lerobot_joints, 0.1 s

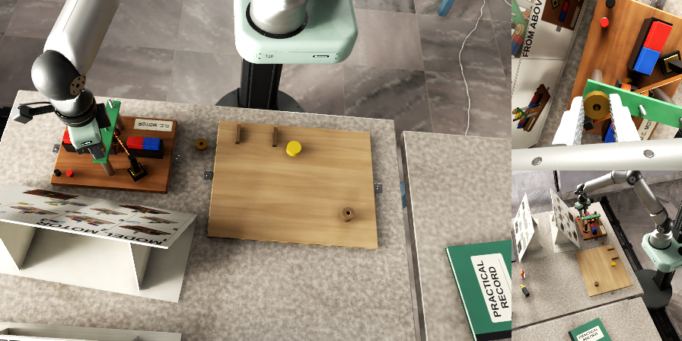R joints 58 39 23 83 -16 61 -139, 469 -406 135, 1 0 -100, -96 -28 -1, 27. Torso joints 486. Base. Camera 911 -157 923, -43 8 -90, 5 100 6
{"j1.pos": 58.2, "j2.pos": 38.9, "j3.pos": 22.6, "j4.pos": 83.2, "j5.pos": -15.9, "j6.pos": 60.7, "j7.pos": -138.9, "grip.pos": 25, "t1.pos": 486.4, "forward.pos": 0.0, "left.pos": 0.0, "turn_left.pos": 0.0}

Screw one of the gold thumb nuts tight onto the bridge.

{"j1.pos": 58.2, "j2.pos": 39.2, "j3.pos": 22.5, "j4.pos": 83.5, "j5.pos": -16.1, "j6.pos": 60.1, "j7.pos": -138.8, "grip.pos": 0, "t1.pos": 486.4, "forward.pos": 0.0, "left.pos": 0.2, "turn_left.pos": 0.0}
